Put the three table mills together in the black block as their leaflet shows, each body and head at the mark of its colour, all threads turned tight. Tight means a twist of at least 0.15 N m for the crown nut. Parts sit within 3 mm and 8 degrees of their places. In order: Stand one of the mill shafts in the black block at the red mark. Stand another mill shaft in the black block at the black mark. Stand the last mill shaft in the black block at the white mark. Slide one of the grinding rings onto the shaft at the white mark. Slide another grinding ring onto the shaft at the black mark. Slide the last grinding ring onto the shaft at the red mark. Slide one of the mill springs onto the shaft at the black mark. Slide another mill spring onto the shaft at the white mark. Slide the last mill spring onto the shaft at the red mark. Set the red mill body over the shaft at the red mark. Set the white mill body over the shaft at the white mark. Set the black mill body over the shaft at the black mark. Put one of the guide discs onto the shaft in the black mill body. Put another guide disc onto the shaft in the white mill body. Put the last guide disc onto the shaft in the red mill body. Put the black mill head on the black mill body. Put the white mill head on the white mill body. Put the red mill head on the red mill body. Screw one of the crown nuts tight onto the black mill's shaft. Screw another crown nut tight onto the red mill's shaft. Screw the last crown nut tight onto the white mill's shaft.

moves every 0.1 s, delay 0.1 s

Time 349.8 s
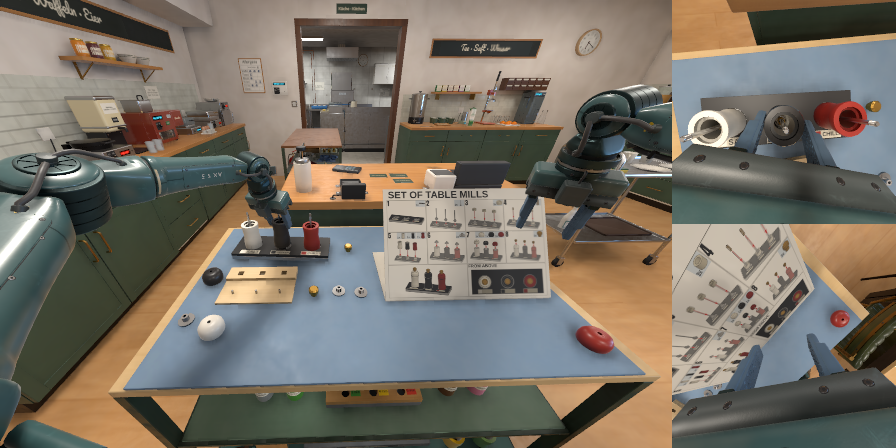C531 R604556343509599515582501443062e616516263 L458585397510593536595502468049e416523312

hold
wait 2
L501501500501500502500
L501502500503500504500
L502502500504500504500
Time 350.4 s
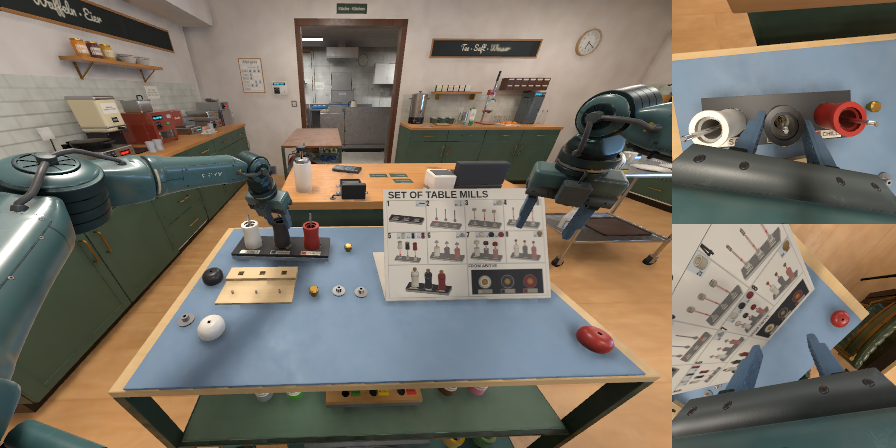C531 R604556343509599515582501443062e616516263 L459585397509593536595503468049e416523312

L502503500504500504500
L502503500
L501504500
hold
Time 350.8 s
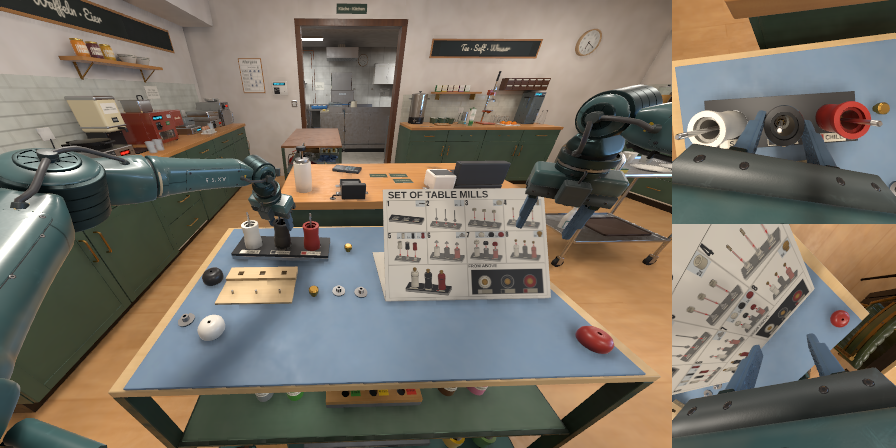C531 R604556343509599515582501443062e616516263 L459586397504591541594510468049e416522312

L501502499
hold
hold
L500501500500500499500
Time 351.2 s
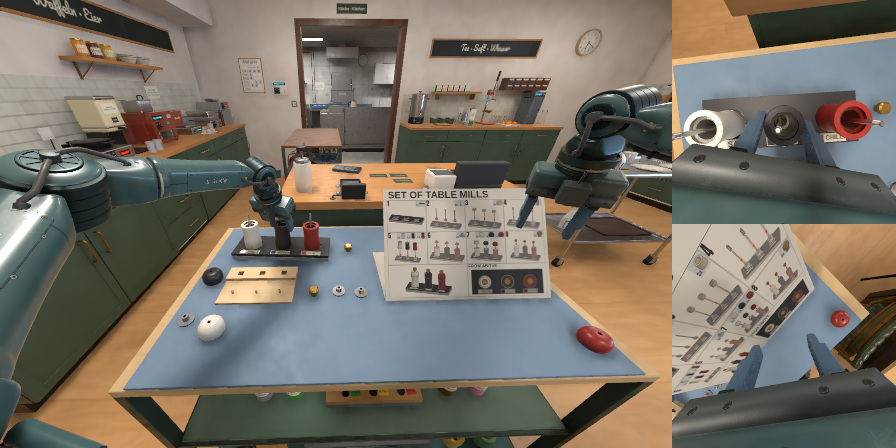C531 R604556343509599515582501443062e616516263 L460587396504591541594510468049e416522312

L499501501499500498500
L497502501499500496500
L496502501499500495500
hold
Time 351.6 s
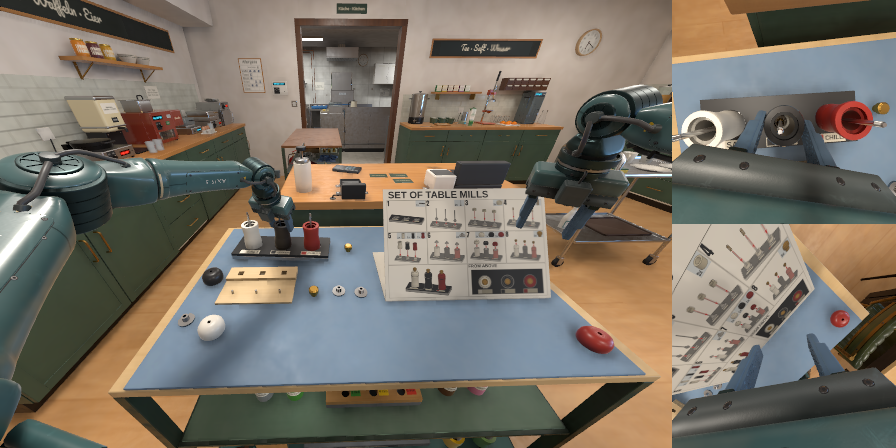C531 R604556343509599515582501443062e616516263 L459588397507591540595506468049e415523312

hold
hold
L499501500500500500500
L499503500
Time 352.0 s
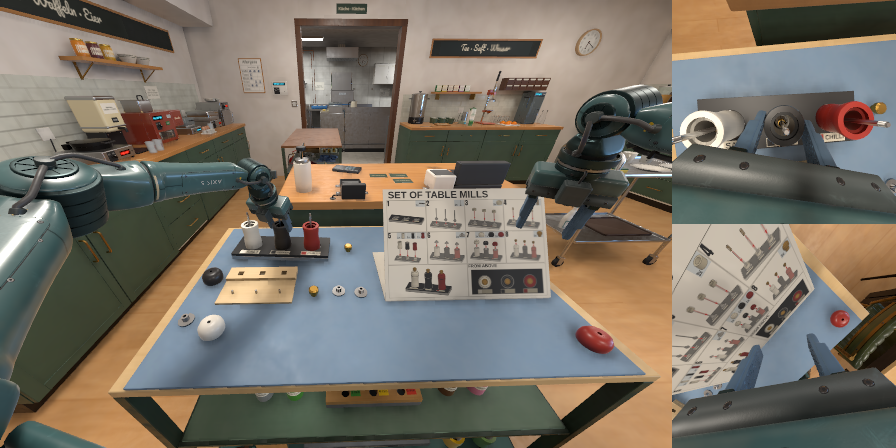C531 R604556343509599515582501443062e616516263 L459588397510591539595503468049e414524312

L499503501499500500500
hold
L500501500
hold
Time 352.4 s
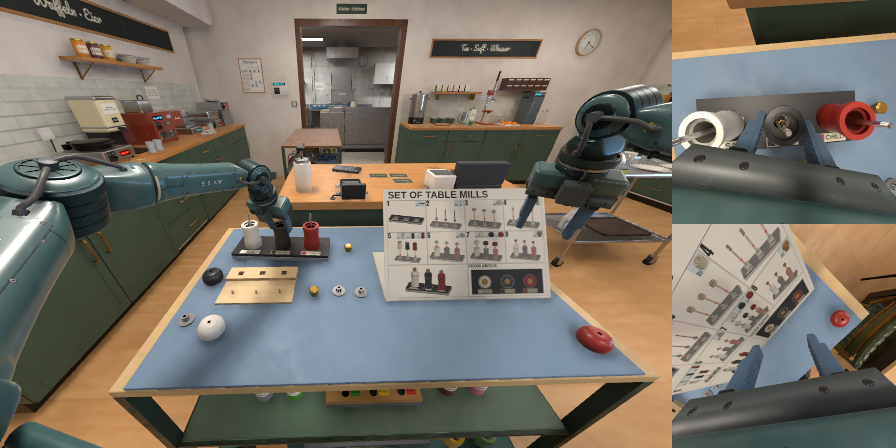C531 R604556344509599515582501443062e616516263 L458589397510592538595503468049e415525312

hold
L500501500500500500513
hold
hold
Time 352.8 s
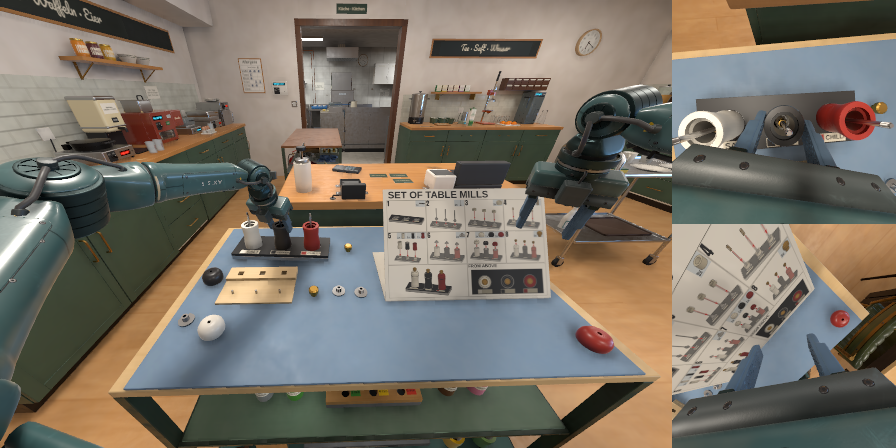C531 R604556343509599515582501443062e616516263 L459589397510592539595503468050e415525312

hold
L500498500
L499490496
L498480491
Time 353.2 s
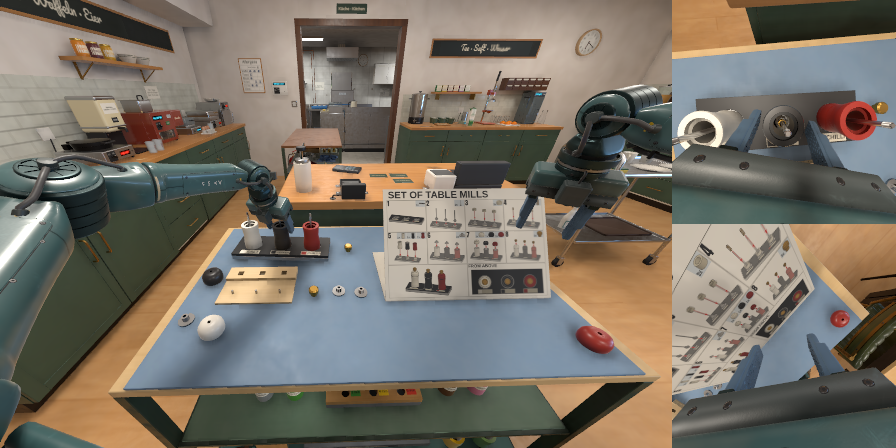C531 R604556343509599515582501443062e616516263 L458589397510592538595503468062e415525312

L498467484
L500462478500500500494e486478486
L514477471499500500500
L528499465498500500492
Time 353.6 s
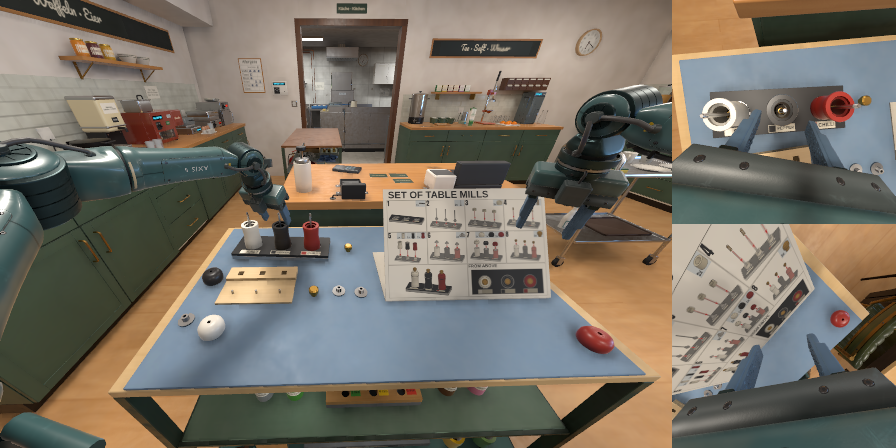C531 R604556343509599515582501443062e616516263 L458577391510591539595503468058e409518308

L536516465
L538522467499500499494
L539525468
L539525468499500499495
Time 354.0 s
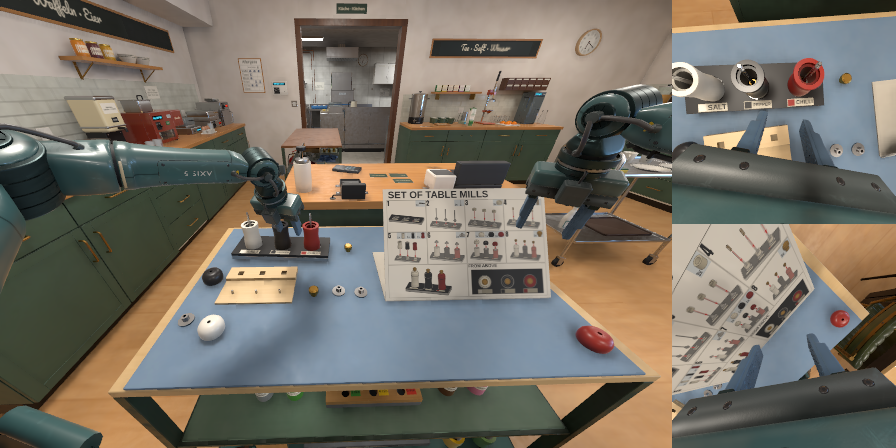C531 R604556343509599515582501443062e616516263 L472580376511592538595502468044e410515307

L539525468e521498510
L538525468499500500494e525498511
L537525469499500500500e527501511
L536524470499500499497e527505511
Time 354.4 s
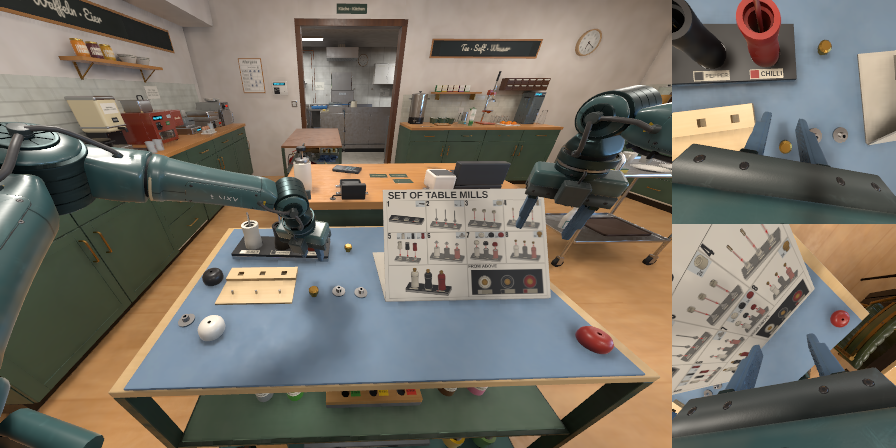C531 R604556344509599515582501443062e616516263 L488591363511592537595501468033e418515311

L529519476e524505509
L520513483499500500500e517502506
L510507491
hold
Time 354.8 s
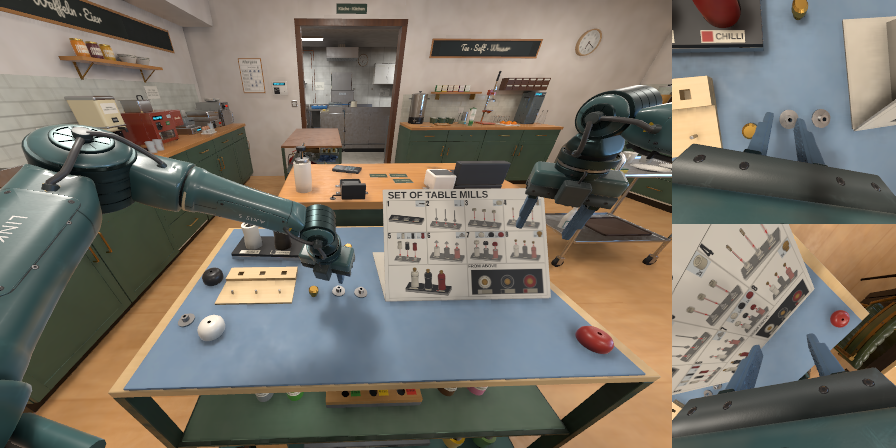C531 R604556344509599515582501443062e616516263 L500599352511593536595500469030e428516315

hold
hold
hold
L503508504
L506517506
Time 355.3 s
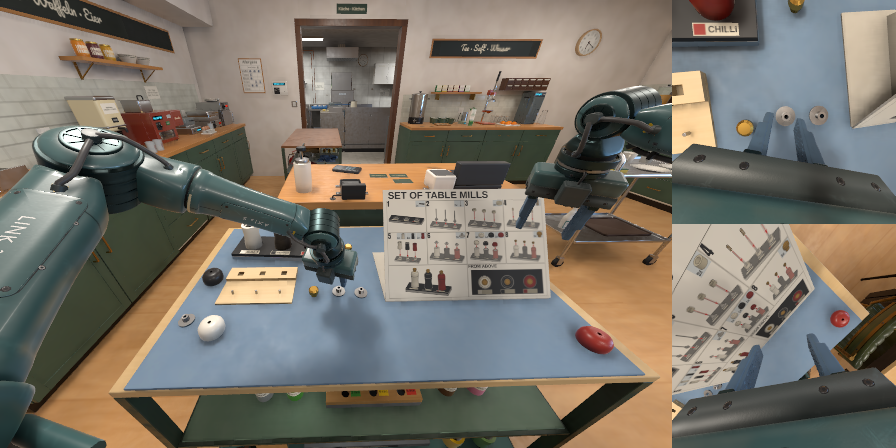C531 R604556343509599515582501443062e616516263 L501600351511593536595500468030e429517315

L506519504
L503515502
L500508500
L499503500
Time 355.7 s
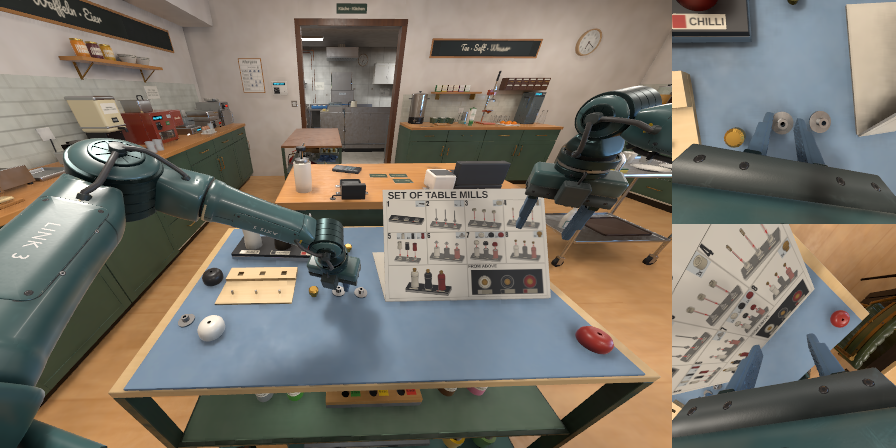C531 R604556343509599515582501443062e616516263 L503607353511593535595500468030e432521317

hold
L500500500500500500470
hold
hold
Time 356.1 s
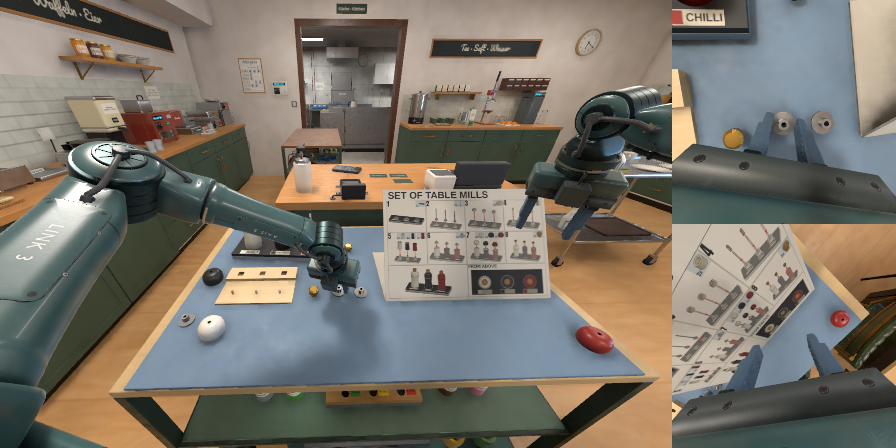C531 R604556343509599515582501443062e616516263 L503607353511593536595500468027e432521317

hold
hold
hold
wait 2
L499491501
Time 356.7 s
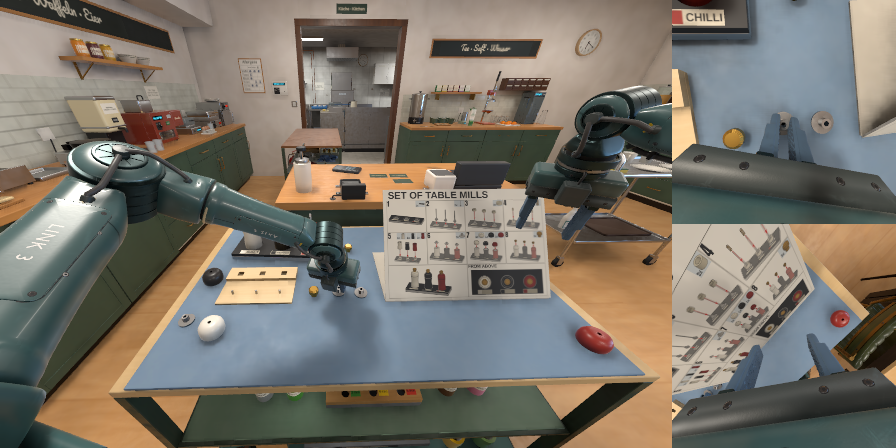C531 R604556343509599515582501443062e616516263 L503607353511593535595500468013e432521317

L497482503
L489472509
L479467515e479485490
L472466522500500499500e474487488
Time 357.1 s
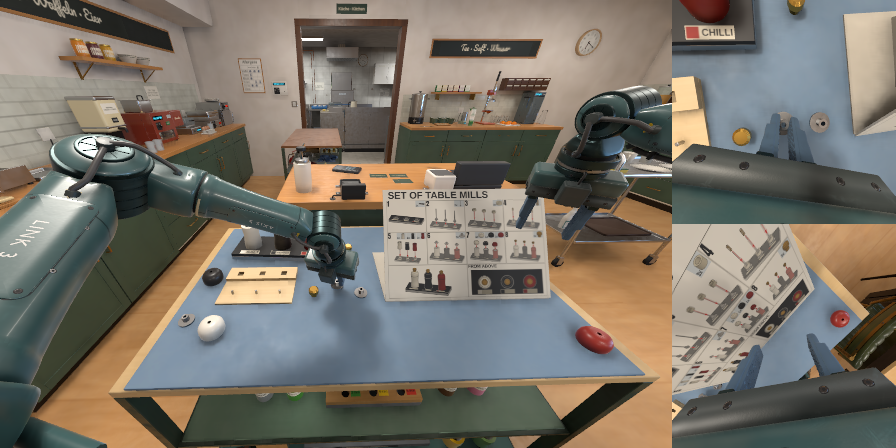C531 R604556343509599515582501443062e616516263 L501601355511593536595501468013e429518316

L468470525e473492488
L466473527
L465475527
L464477528
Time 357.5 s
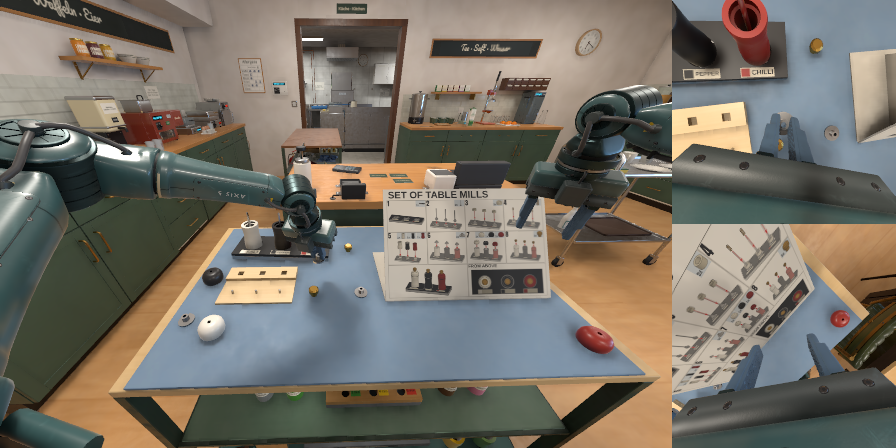C531 R604556343509599515582501443062e616516263 L488587365512593535595500468013e418514311

L464478529
L463479529
L463479529
L464480528
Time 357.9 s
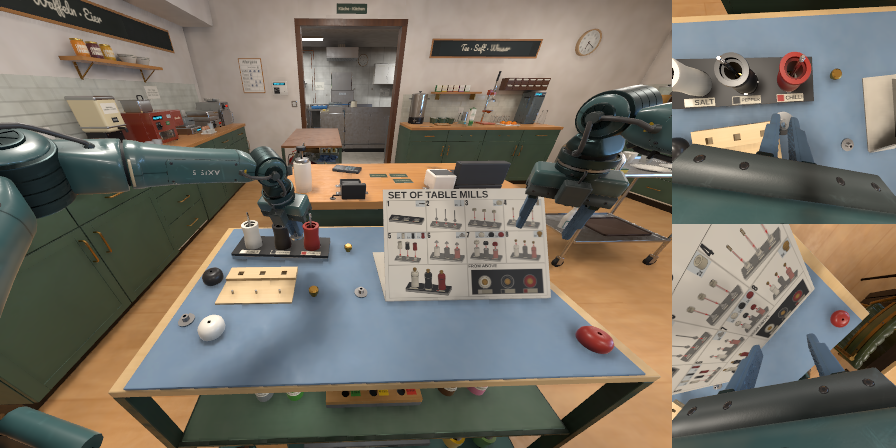C531 R604556343509599515582501443062e616516263 L473578377512593535595500468013e411515307

L466481526e497499498
L474485521e500498499
L482489515
L491495508
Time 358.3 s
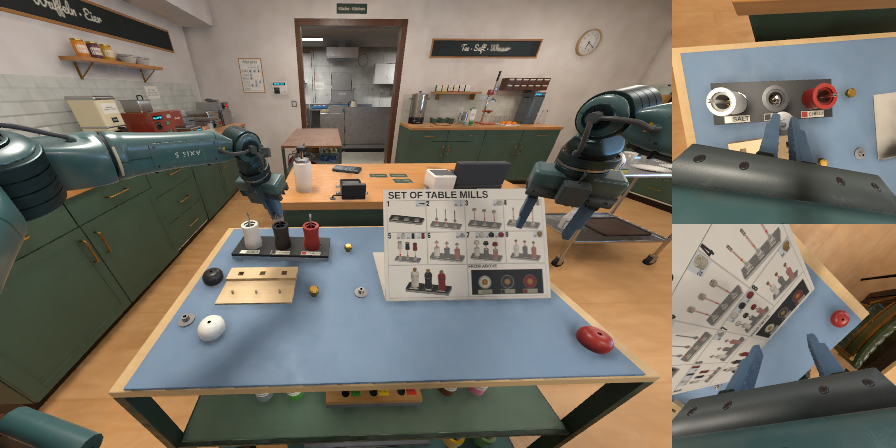C531 R604556343509599515582501443062e616516263 L459570388512593535595500469013e409515307

hold
hold
hold
L502501507
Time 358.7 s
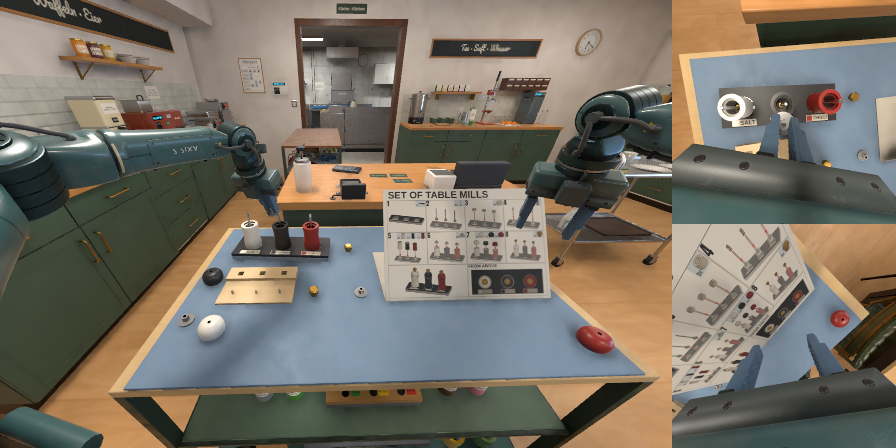C531 R604556343509599515582501443062e616516263 L456569390512593535595500469013e409516307

L504502513501500501500
L506503516
L506503515
L503504510
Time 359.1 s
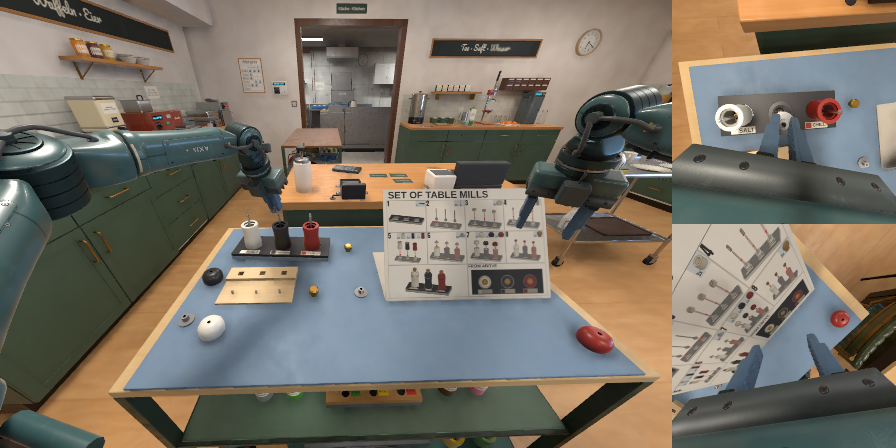C531 R604556343509599515582501443062e616516263 L458570395511593536595501469013e414517309

L500505504
L500505500
L500505499
L500503500
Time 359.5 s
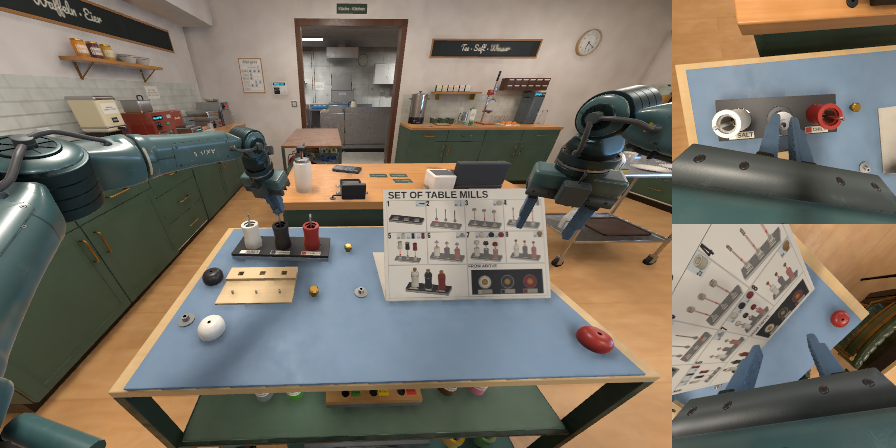C531 R604556343509599515582501443062e616516263 L459572397511593536595501468013e416518311

hold
L500500500
hold
L500501500
L500508500
L500515500
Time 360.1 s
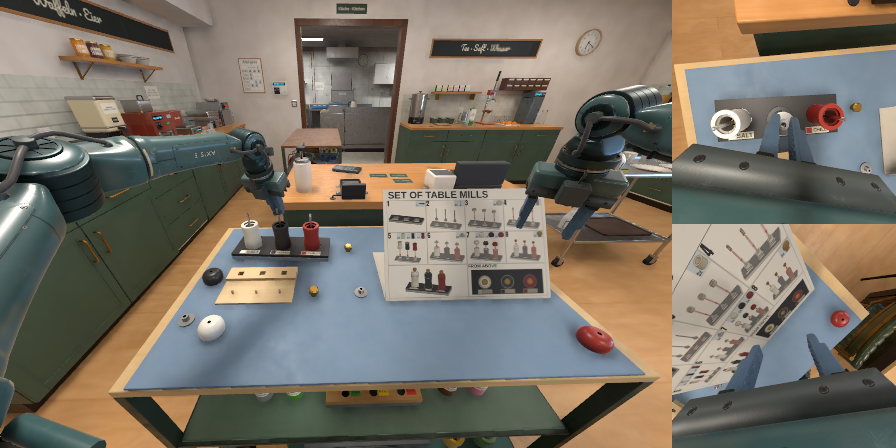C531 R604556343509599515582501443062e616516263 L459572397511593536595501469013e416518311

L499520500
L499527500
L499525502
L500511501
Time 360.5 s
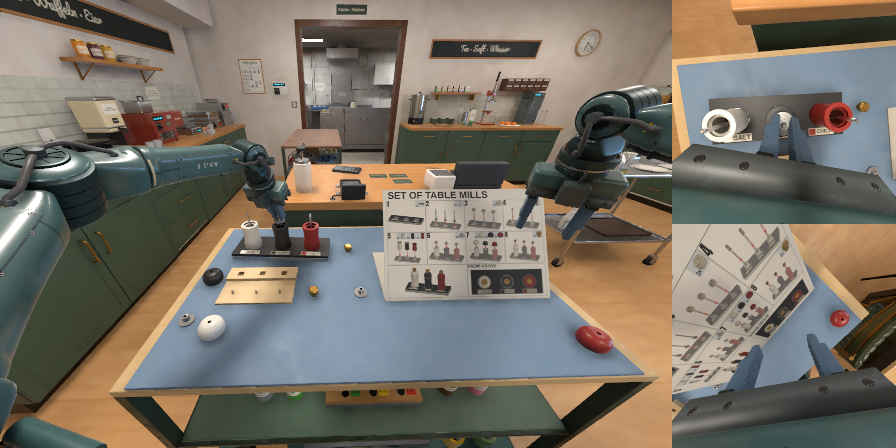C531 R605556343509599515582501443062e616516263 L458580397511593536595501469013e415522312

L500504499
hold
hold
hold
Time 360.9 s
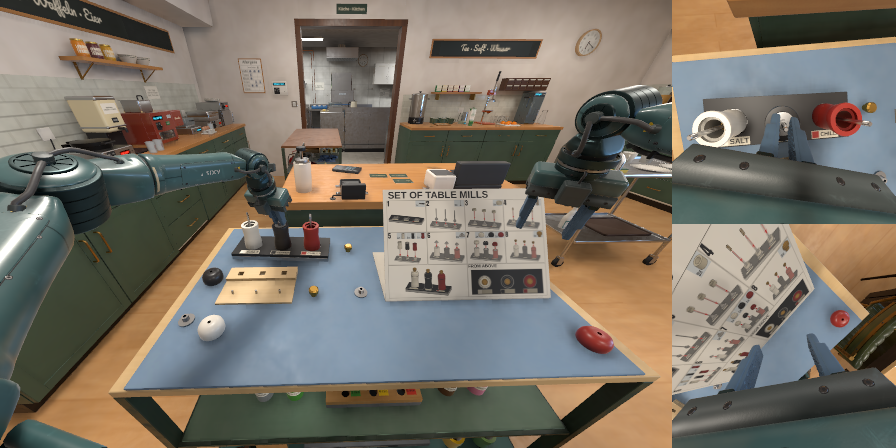C531 R604556343509599515582501443062e616516263 L458583397511593536595501468013e415523312

L500499500500500500514
hold
L500500500
hold
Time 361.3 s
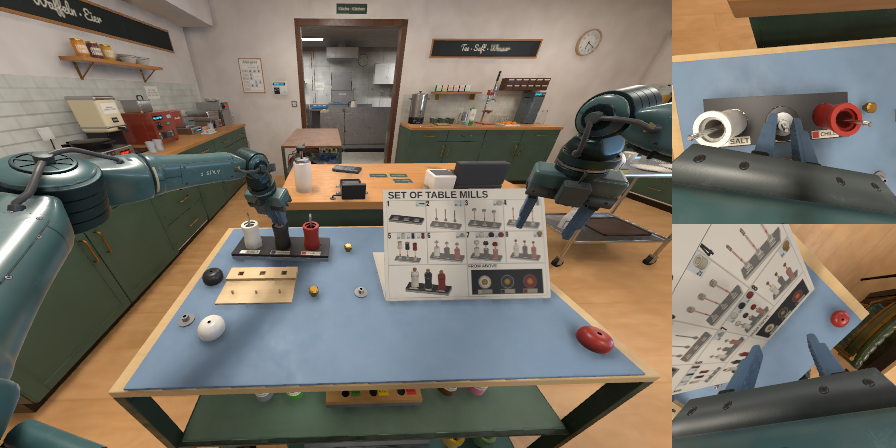C531 R604556343509599515582501443062e616516263 L458583397511593536595501468024e415523312

L500499499
L499492496
L500483491
L508477480
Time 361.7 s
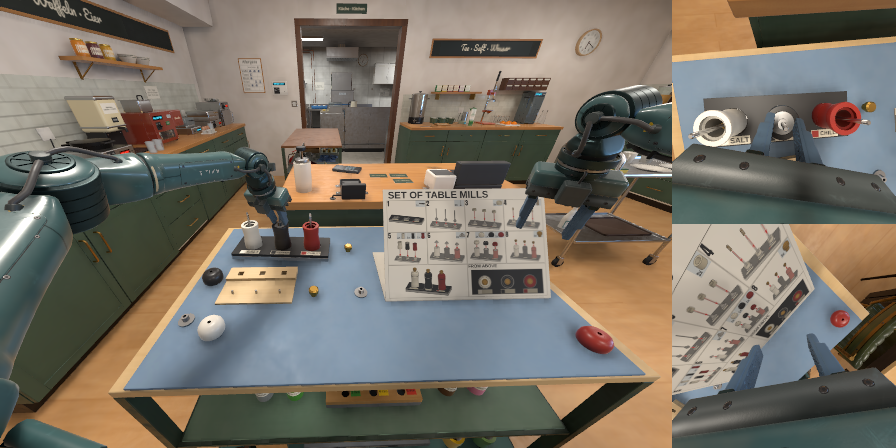C531 R604556343509599515582501443062e616516263 L458582396511593536595501468027e415522312

L518477471
L527488466e495482491
L535501465
L539511466
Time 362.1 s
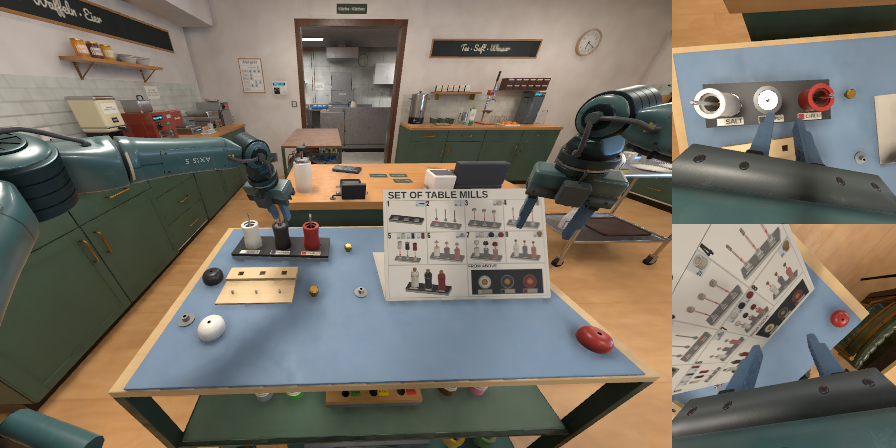C531 R605556344509599515582501443062e616516264 L465574386511592537595501469027e411515308

L540516468
L539519471
L539522472499500500503
L539523472
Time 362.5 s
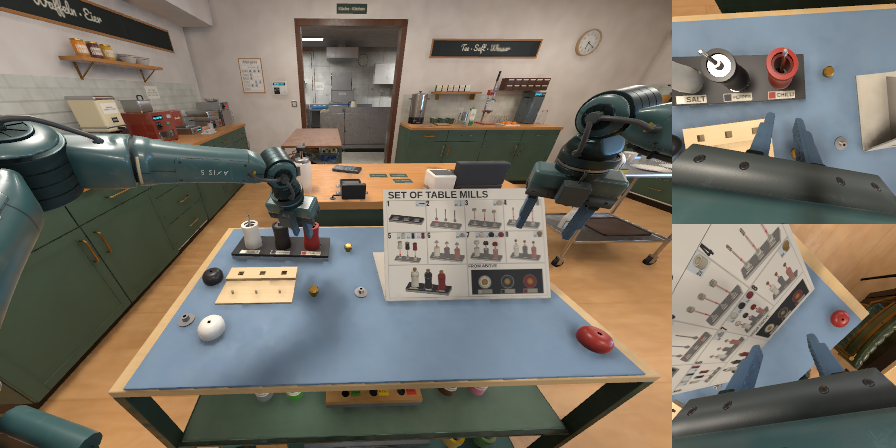C531 R604556343509599515582501443062e616516263 L482580372511592537595501469027e416513309

L539523472e526498509
L539523473e529499509
L539523473e531502509
L538523473e532505509
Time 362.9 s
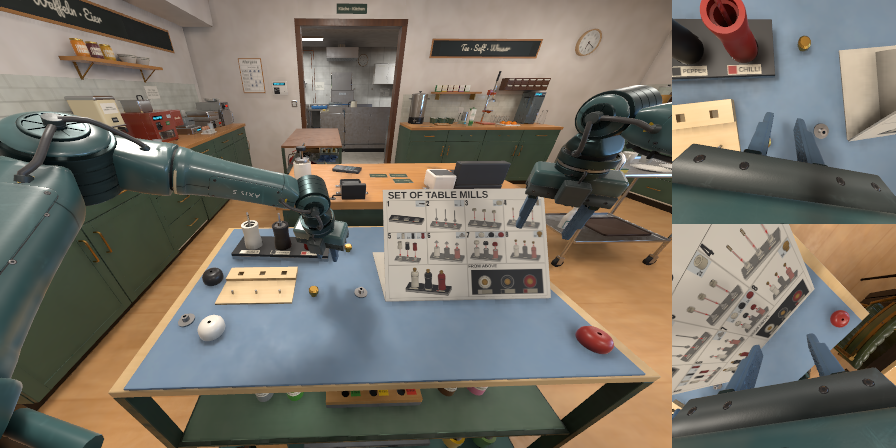C531 R604556344509599515582501443062e616516263 L498589360511593536595501469030e427513313

L536521475e532505507
L529517480499500499500e526505505
L520511486
L510505493
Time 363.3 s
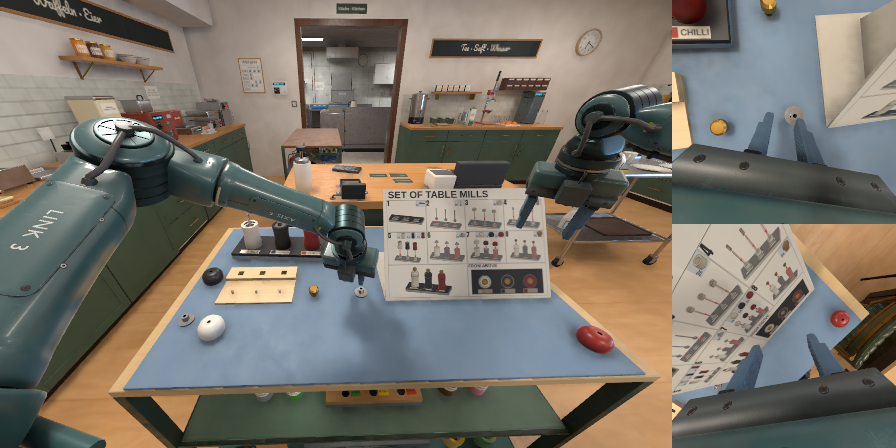C531 R604556343509599515582501443062e616516263 L513598350511593536595501469030e440515316

hold
L500500500
hold
L500501501
L502504504
L504508508
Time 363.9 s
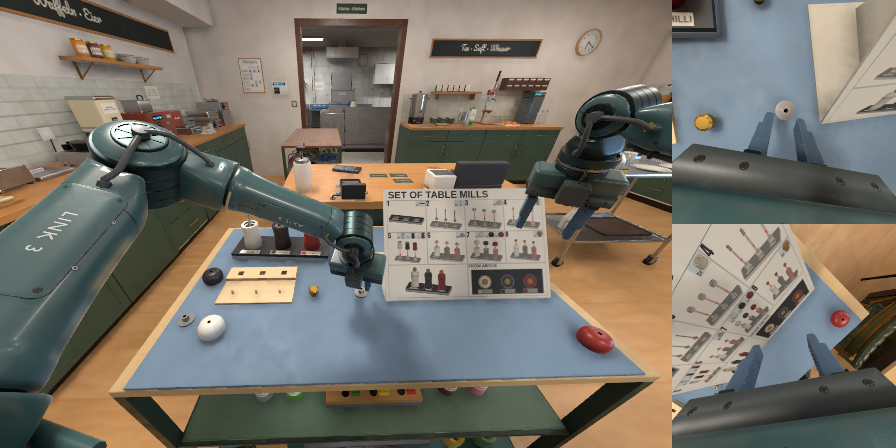C531 R604556344509599515582501443062e616516263 L516600348512593535595500469030e442516317

L505513510
L504516510
L503513506
L501509502
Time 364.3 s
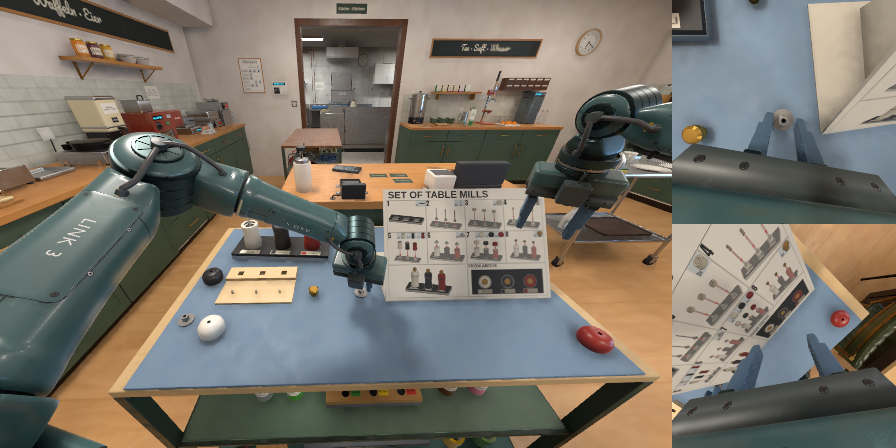C531 R604556343509599515582501443062e616516263 L517605351512593535595500469030e445520318

L500505500
hold
hold
L500500500500500500470
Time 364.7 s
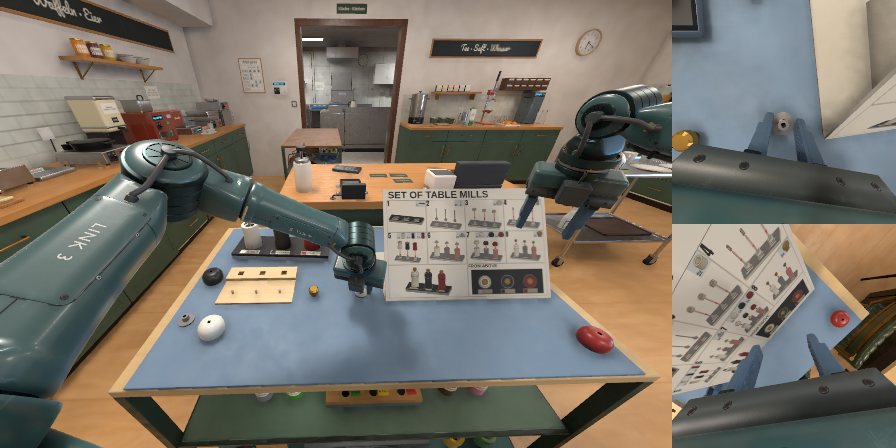C531 R604556343509599515582501443062e616516263 L518607352512593535595500469030e446521318

hold
hold
hold
hold
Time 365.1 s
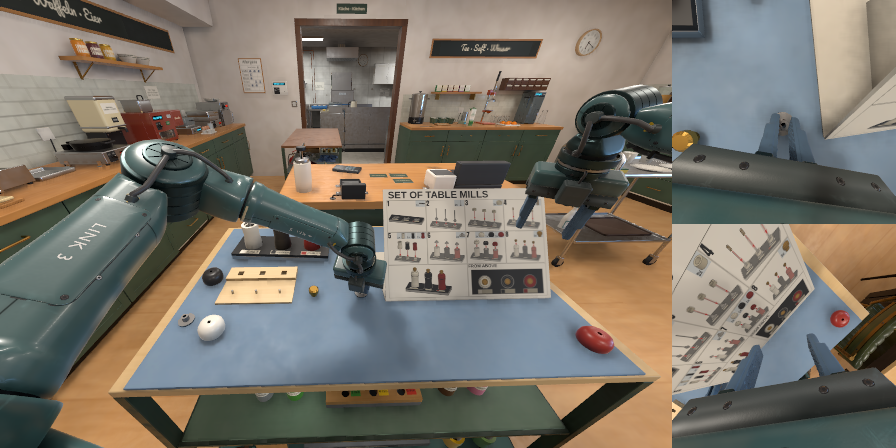C531 R604556343509599515582501443062e616516263 L518607352512593535595500469013e446521318

hold
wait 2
L499489500
L496477501
L487465506
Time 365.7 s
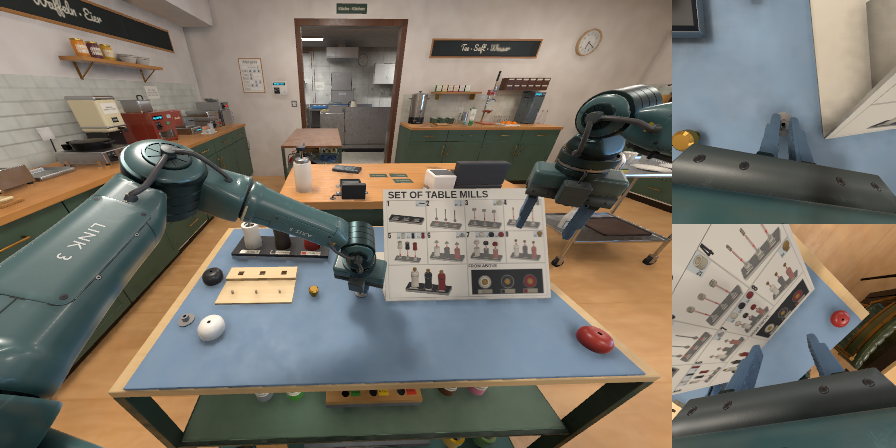C531 R604556343509599515582501443062e616516263 L518606352512593535595500469013e445520318

L477460510
L466461516e465480489
L459468519
L454475521500500500500
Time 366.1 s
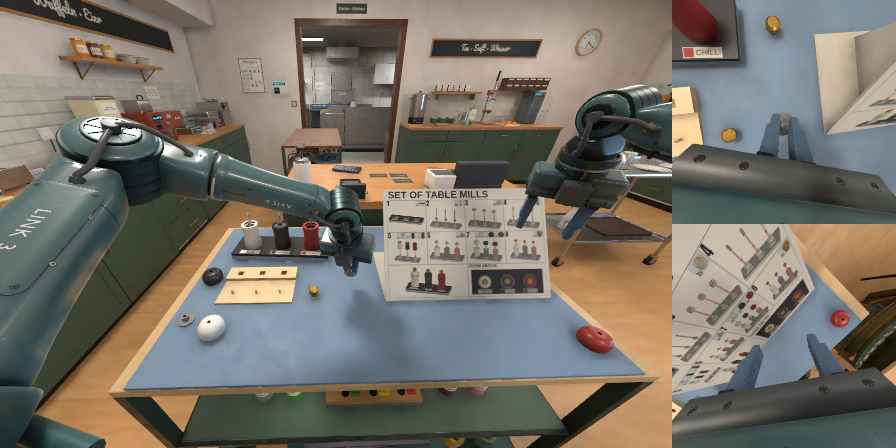C531 R604556343509599515582501443062e616516263 L508590356512593535595500469013e435513315

L452480522
L451484523
L450486524
L449488523e470504487
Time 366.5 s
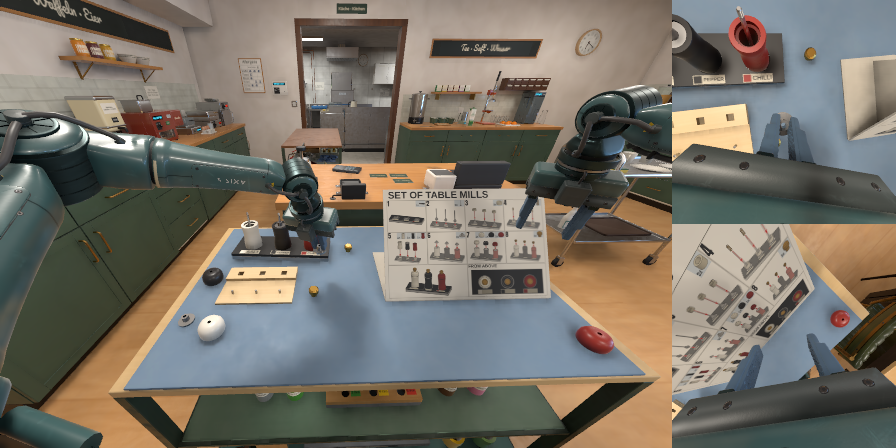C531 R604556343509599515582501443062e616516263 L488581366512593535595500469013e418512310

L449489523e473504487
L449489523501500500500e476505488
L449489524
L449489524
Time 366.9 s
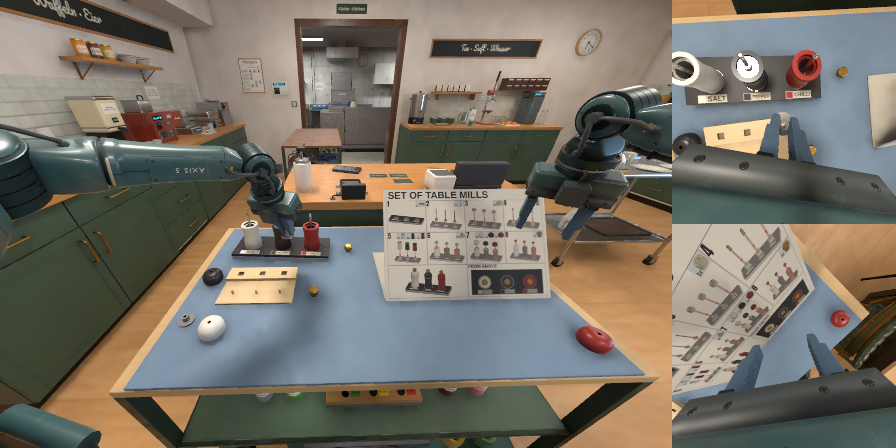C531 R604556343509599515582501443062e616516263 L466576375512593535595500468013e406515304

L450489523
L451489523
L452489522
L461492518
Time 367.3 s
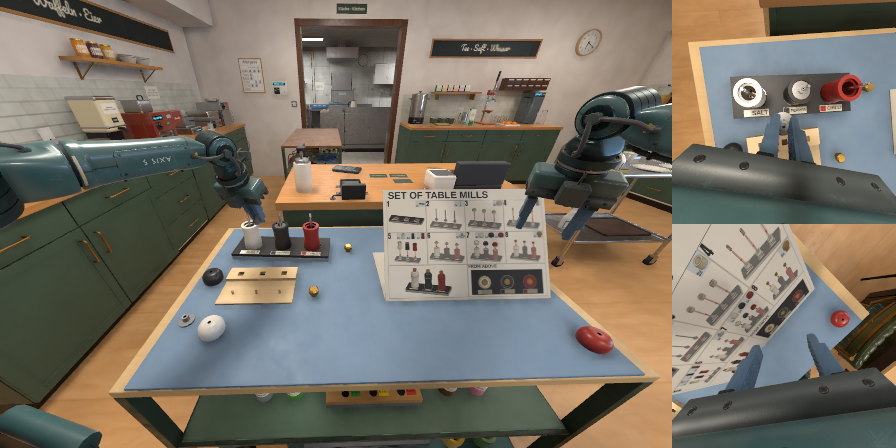C531 R604556343509599515582501443062e616516263 L445572385512593535595500468013e400518301

L473494512
L487497507
L496499502
hold
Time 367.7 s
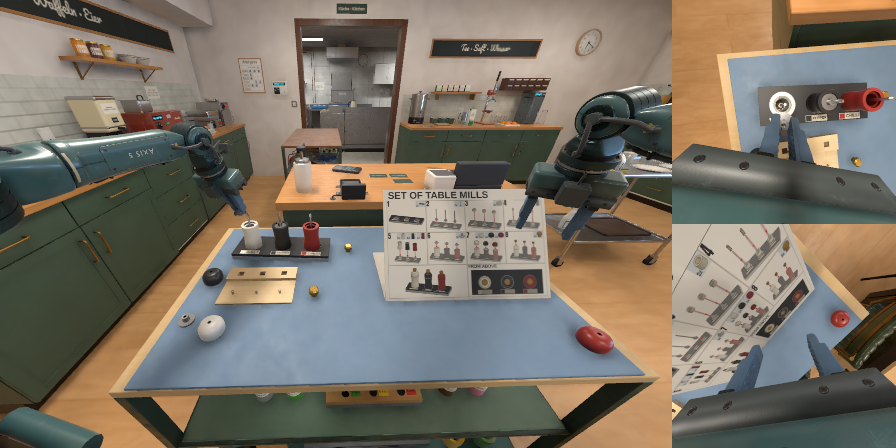C531 R604556343509599515582501443062e616516263 L433569391512593535595500469013e399520301

hold
L502501507
L505502513
L506503516500500501500
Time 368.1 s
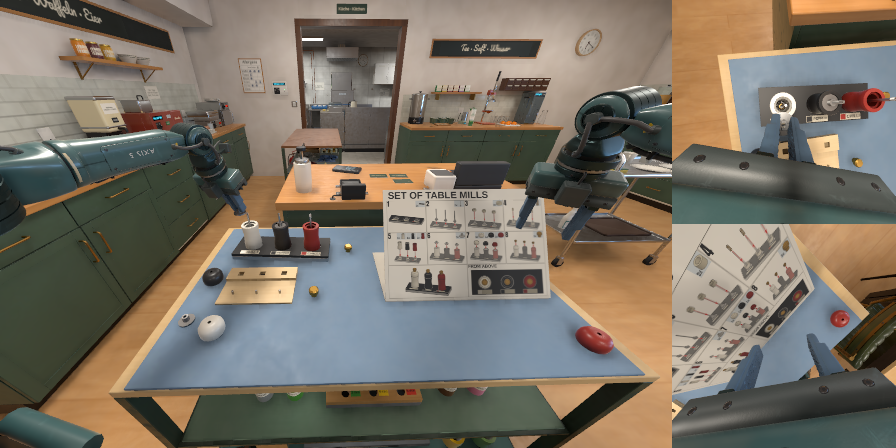C531 R605556344509599515582501443062e616516263 L433569392512593536595500469013e400520302

L505502515
L503503509501500501500
L501505503
L500506500
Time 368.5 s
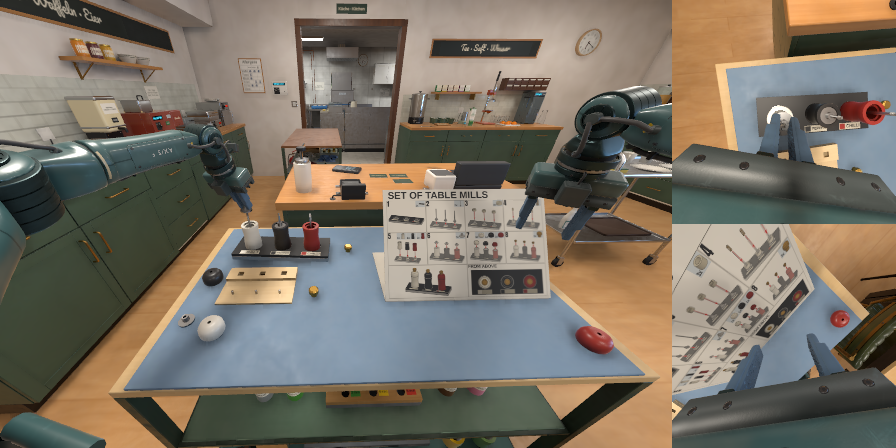C531 R604556343509599515582501443062e616516263 L435570398511593536595501469013e406521306

L499506500
hold
L500501500e502497501
hold
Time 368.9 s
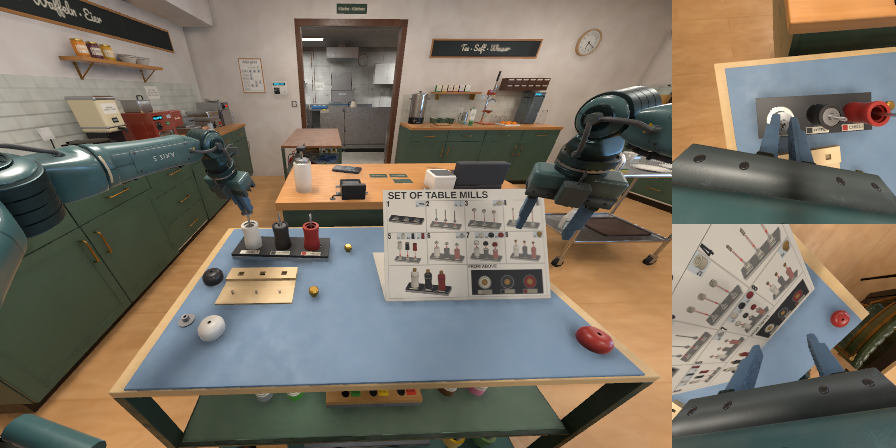C531 R604556343509599515582501443062e616516263 L435573398510593536595502469013e405521306

hold
L500507500
L499515500
L499521500
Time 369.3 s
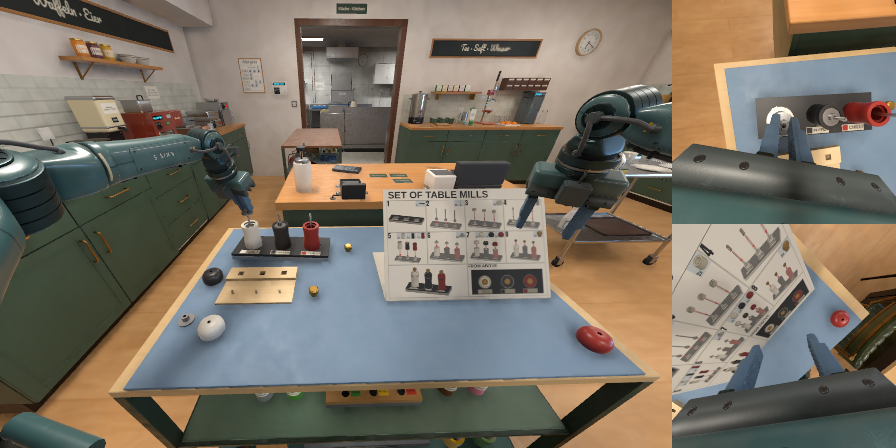C531 R604556343509599515582501443062e616516263 L435573398510593536595502468013e406521306

L499527499
L499528501
L500512501
L500503500
